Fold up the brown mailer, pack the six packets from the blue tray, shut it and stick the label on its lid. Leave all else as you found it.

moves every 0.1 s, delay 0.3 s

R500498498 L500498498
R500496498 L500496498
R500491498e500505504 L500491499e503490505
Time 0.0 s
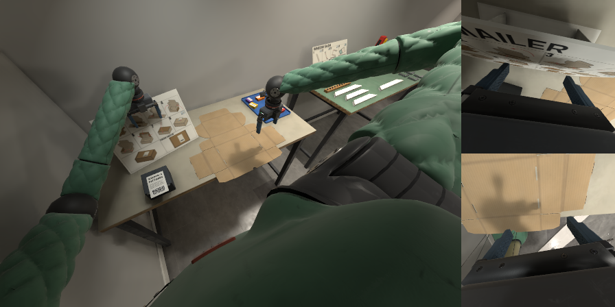C553 R547640394500600500581500559110e649528345 L397633399500600500581500559110e376625283

R500484498e500498504 L500484499e503482505
R500478499e500492504 L500477498e503477505
R500474498e500489503 L500473497e503476506
R500475498e500490503 L500475498e504476506
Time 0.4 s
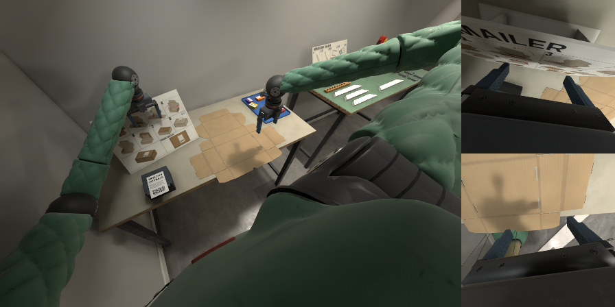C553 R547639394500600500581500559110e649529344 L397632399500600500581500559110e376626283

R500476498e500491503 L500477499e504475506
R500478499e500492504 L500479499e503476505
R500479499e500493504 L500480499e503477505
R500480499e500493504 L500480498e504478505
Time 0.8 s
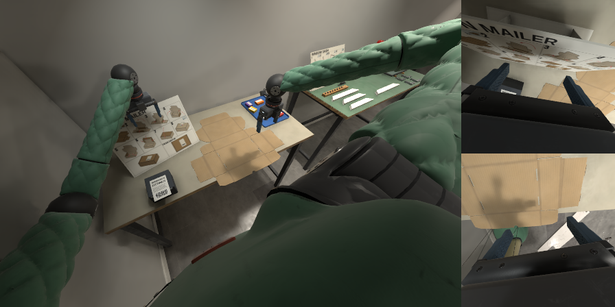C553 R547638394500600500581500559110e649528344 L397631399500600500581500559110e376626283

R500479498e500492504 L500479498e504477505
R501478498e500491504 L500477498e503476505
R500479498e500493504 L500479498e503477505
R500478498e500493504 L500479498e503477505
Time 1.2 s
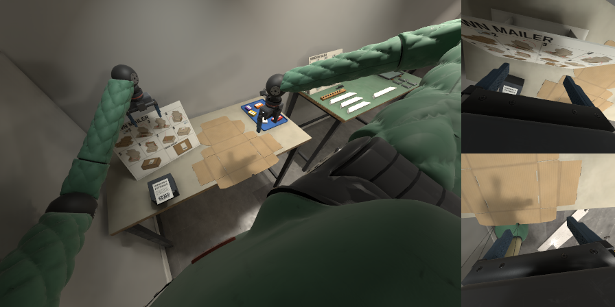C553 R547638394500600500581500559110e649528344 L397631398500600500581500559110e376626283

R500479498e500494504 L500480498e504477505
R500482499e500495505 L500482499e504478504
R500489499e499501506 L500488499e504483504
R500495498e501508504
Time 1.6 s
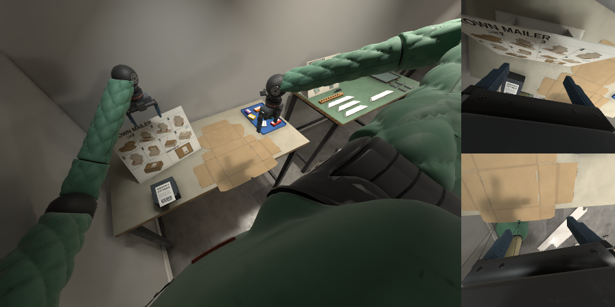C553 R547638393500600500581500559110e649528344 L397631398500600500581500559110e376626283

Re500512504
hold
hold
hold
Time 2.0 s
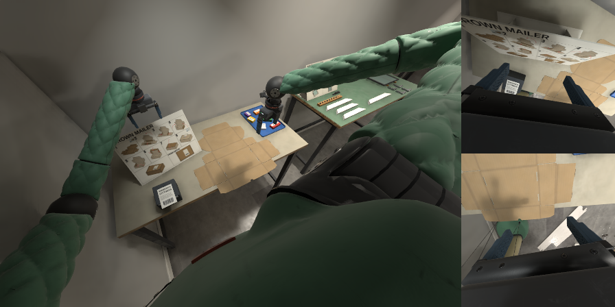C553 R547640393500600500581500559110e649528345 L397633399500600500581500559110e376625283

B500499500
B499496499
B498492498
B497487498
B495481497
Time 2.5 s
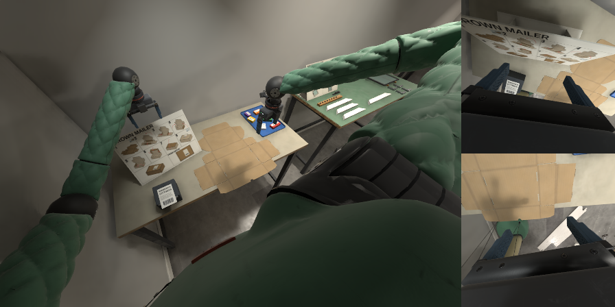C553 R547640393500600500581500559110e649528344 L397633398500600500581500559110e376625282

B494476496
B493472495
L500498498 B492469494
B491465493
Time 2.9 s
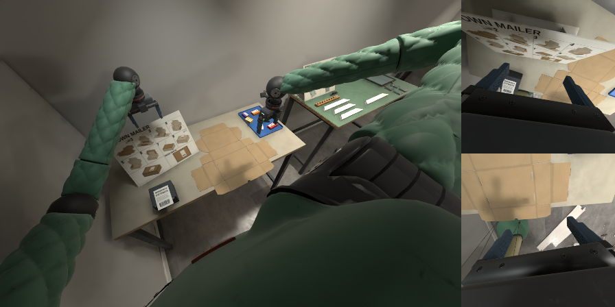C552 R548640394500600500581500559110e651528345 L398633399500600500581500559110e378625283

B491463493
B491460492
B490458492
B489456492
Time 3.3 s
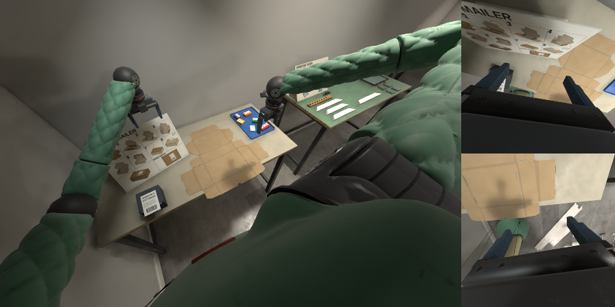C553 R547640394500600500581500559110e650528344 L398633399500600500581500559110e377625283

B489456492
B489455491
B489457492
B490459492
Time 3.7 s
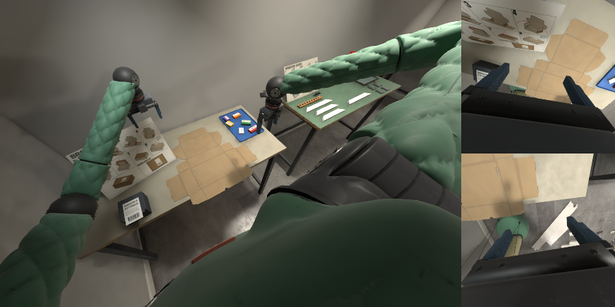C553 R547640393500600500581500559110e650528344 L397633398500600500581500559110e376625282

B490460492
B490462493
B492467494
B493469494
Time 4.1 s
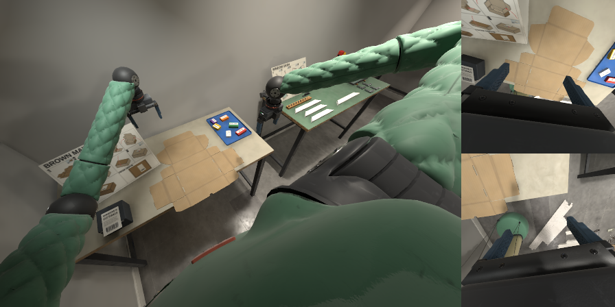C553 R546640393500600500581500559110e648528344 L397633398500600500581500559110e375625282

B493473495
B494478496
B496482496
B497487497
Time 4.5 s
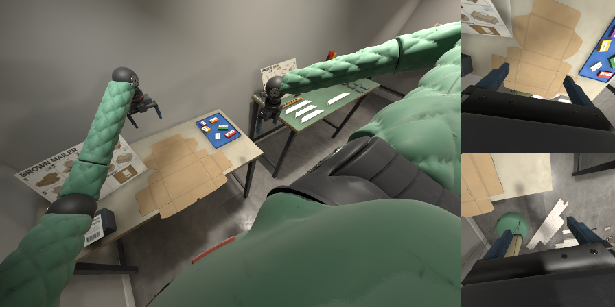C553 R546640393500600500581500559110e649528344 L397633398500600500581500559110e375626282

B498493499
hold
B500499500
hold
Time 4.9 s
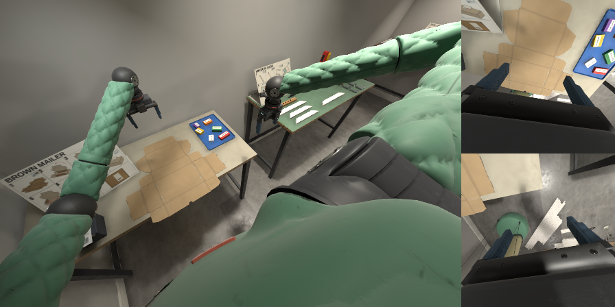C553 R546640393500600500581500559110e648528344 L396633398500600500581500559110e375626282

B499498500
B499497499
B499496499
B499495499
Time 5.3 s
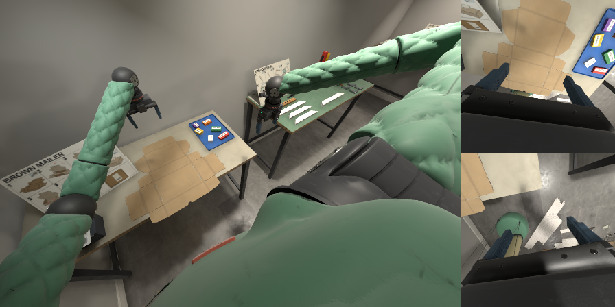C553 R546640393500600500581500559110e649528345 L397633398500600500581500559110e376626282

B499494499
B499494499
B498493499
B498492499
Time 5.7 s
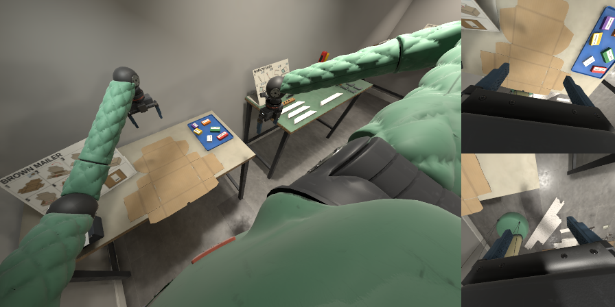C553 R547640394500600500581500559110e649528344 L397633399500600500581500559110e376625283

B498491499
B498491498
B498491498
B497490498
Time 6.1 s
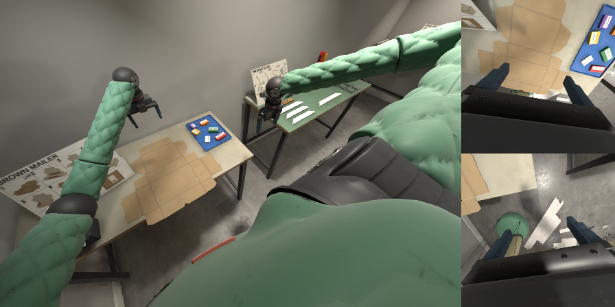C553 R547640393500600500581500559110e650528344 L397633398500600500581500559110e376626282

B497490498
R500498498 B498490498
B498490498
B497490498
